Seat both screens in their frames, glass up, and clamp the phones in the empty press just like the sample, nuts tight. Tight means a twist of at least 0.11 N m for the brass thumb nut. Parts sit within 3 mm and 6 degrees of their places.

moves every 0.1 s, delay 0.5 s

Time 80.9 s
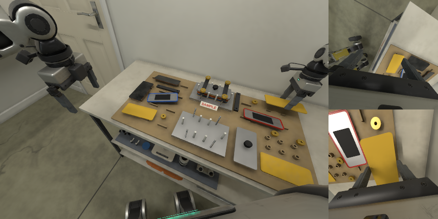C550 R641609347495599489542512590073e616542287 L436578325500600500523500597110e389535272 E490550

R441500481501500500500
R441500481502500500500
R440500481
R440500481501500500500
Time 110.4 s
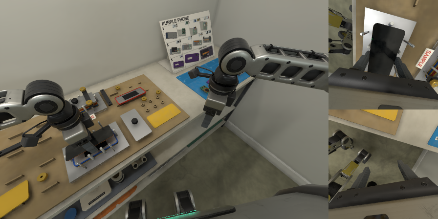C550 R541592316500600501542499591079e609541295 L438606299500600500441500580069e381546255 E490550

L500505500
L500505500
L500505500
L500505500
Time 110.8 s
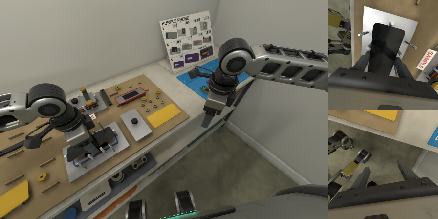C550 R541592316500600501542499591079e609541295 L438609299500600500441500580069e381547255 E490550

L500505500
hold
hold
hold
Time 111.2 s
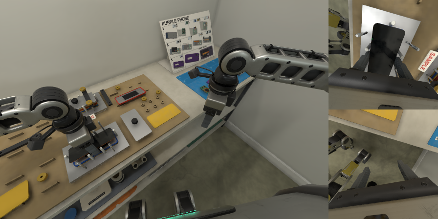C550 R541592316500600501542499591079e609541295 L438611299500600500441500580069e381548255 E490550

L500500500500500500504
hold
hold
hold
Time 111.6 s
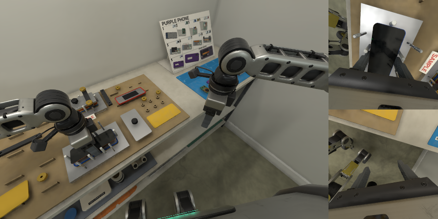C550 R541592316500600501542499591079e609541295 L438613299500600500441500580069e381549255 E490550

L500500500500500500503
hold
hold
hold
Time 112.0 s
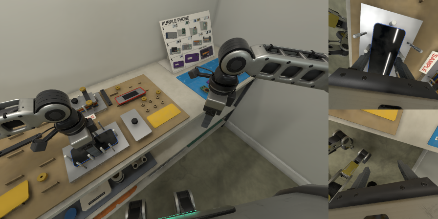C550 R541592316500600501542499591079e609541295 L438613299500600500441500580073e381549255 E490550

L500499500
L500498500
L500497500500500500468
L500497500
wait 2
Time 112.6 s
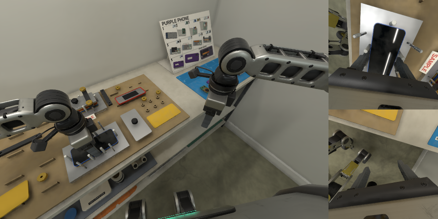C550 R541592316500600501542499591079e609541295 L438613299500600500441500580076e381549255 E490550

hold
L500502500
L500504500
L500504500
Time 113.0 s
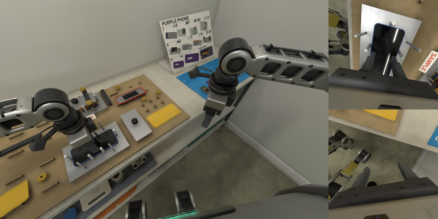C550 R541592316500600501542499591079e609541295 L438612299500600500441500580044e381548255 E490550

L500503500
hold
hold
L499501499
hold
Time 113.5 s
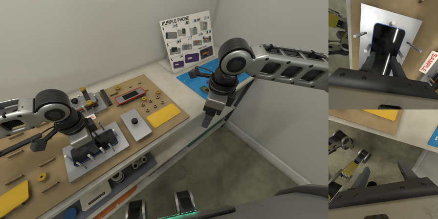C550 R541592316500600501542499591079e609541295 L438613299500600500441500580044e381549255 E490550

L499501501
L500501502
L502501502
L502501501
L501501499
L500501498
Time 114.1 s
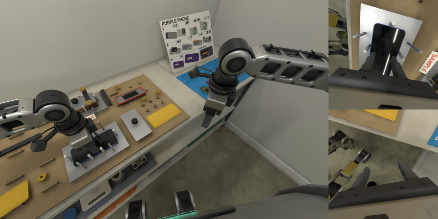C550 R541592316500600501542499591079e609541295 L437613299500600500441500580044e381549255 E490550

hold
L499501500
hold
hold
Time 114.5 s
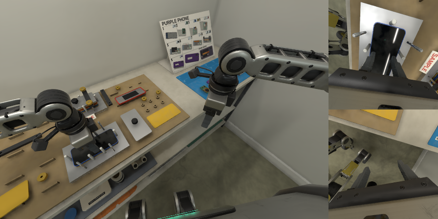C550 R541592316500600501542499591079e609541295 L438613299500600500441500581044e381549256 E490550

hold
L500496500
L500489500
L500477500
L500468500
L500465500
L500466500e498483502
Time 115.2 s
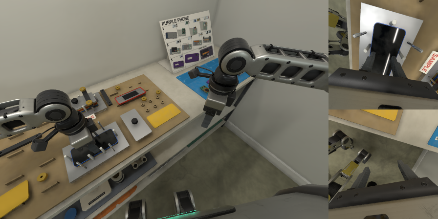C550 R541592316500600501542499591079e609541295 L438613299500600500441500580044e381549255 E490550

L499474500e499488501
L500485500e500495501
L500494500e500497501
hold
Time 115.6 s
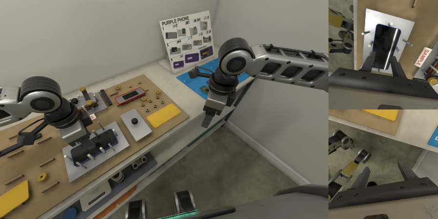C550 R541592316500600501542499591079e609541295 L438602299500600500441500581044e380546255 E490550

hold
L500500500
B500500501
B500500508
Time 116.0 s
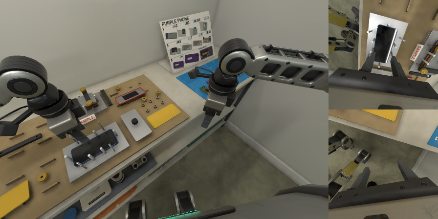C550 R541593316500600501542499591079e609541295 L438593299500600500441500580044e380541256 E490550

B500500521
R499500500 B500500537
B500500550
L499500499 B500500560
B500500566
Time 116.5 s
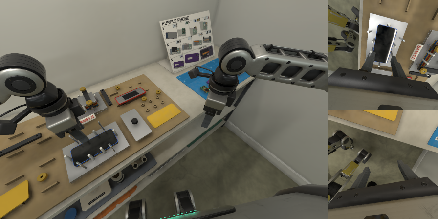C550 R541592316500600501542499591079e609541295 L438592299500600500441500580044e380540256 E490550

R499500500 B500500569
B500500569
B500500565
B500500556
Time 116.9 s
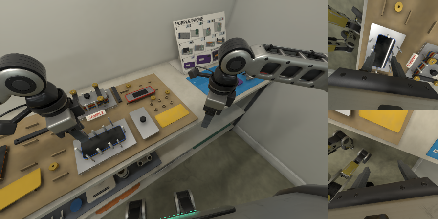C550 R540592316500600501542499591079e609541295 L438592299500600500441500580044e380540256 E490550

B500500545
R501500500 B500500532
B500500517
R501500500 L501500501
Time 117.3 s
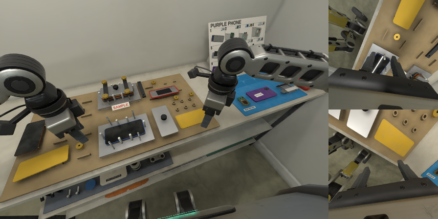C550 R540592316500600501542499591079e607541298 L438592298500600500441500580044e379540252 E490550

hold
hold
hold
R499501506500498500503 L495501501500502500537
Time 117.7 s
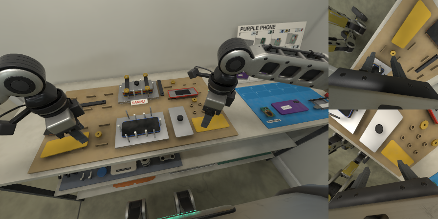C550 R540592316501600501542499591079e608541296 L438592298500600500441500580044e379540254 E490550

R498501514500496500500 L488503502500504500500
R495503526500493500500 L477505505500507500500
R493504537500490500500 L467507507500510500500
R492505546500487500500 L459509509500512500500
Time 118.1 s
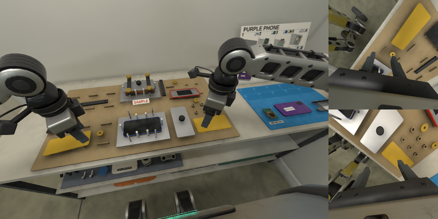C550 R540592316500600501542499591079e609541295 L438592299500600500441500580044e380540256 E490550

R492505552500485500500 L456509509500514500500
R491506555500484500500 L461508508500513500500
R491506555500484500500 L469507506500510500500
R491505555500485500500e465497519 L479505504500506500500
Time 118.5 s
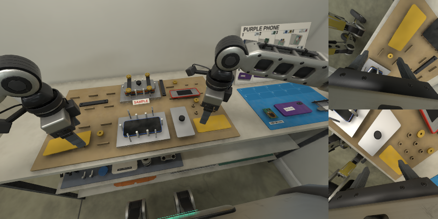C550 R539593323500600501537499593082e607542298 L432594300500600500446500584081e378540252 E490550

R491505554501485500500e461494519 L487502503501504500500
R492505550501486500500 L493501502
R493504542501488500500 L497501501500501501500
R494502530501492500500
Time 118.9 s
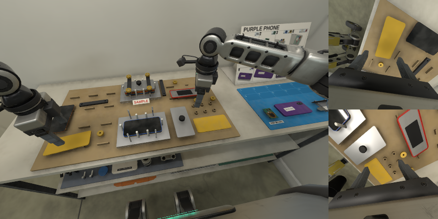C550 R536595345500600500516500599082e596543306 L414597303500600500463500593081e375540243 E490550

R497501519501495500500 L500500500
R499500510
hold
R500500500501500500500
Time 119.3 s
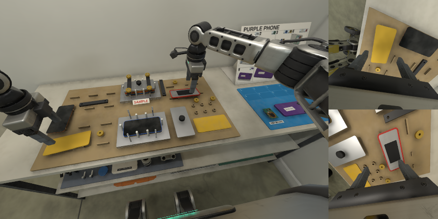C550 R532598368500600499493501600082e579542314 L408599305501600500470500595081e375540241 E490550

R500500500
R500500500
hold
hold
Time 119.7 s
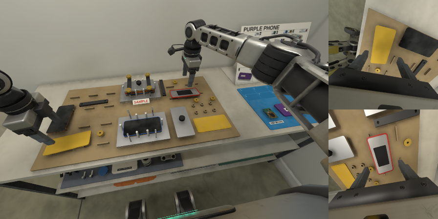C550 R531599377500600499484501599082e568542316 L407599305500600500470500595081e375540241 E490550

L501505500497500499500
L501511501494500499500
L502520501489500498500
L502527501487500498500
L502530499491500499500
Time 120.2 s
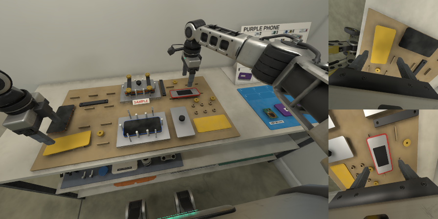C550 R530599377500600500484500599082e568542316 L407599305500600500470500595081e375540241 E490550

L502528497e503505506
L501521497e501503501
L500513498
L500508499
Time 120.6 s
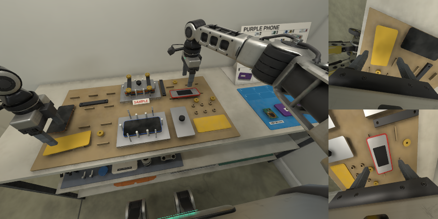C550 R530599377500600500484500599082e568542316 L408604305502600490470510595081e376542246 E490550

L500505499
hold
hold
L500500500500500500481
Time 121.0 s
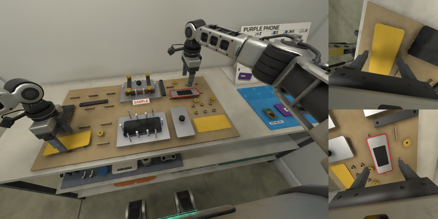C550 R530599377500600500484500599082e568542316 L409616304503598482470518594081e378545250 E490550

hold
hold
hold
hold
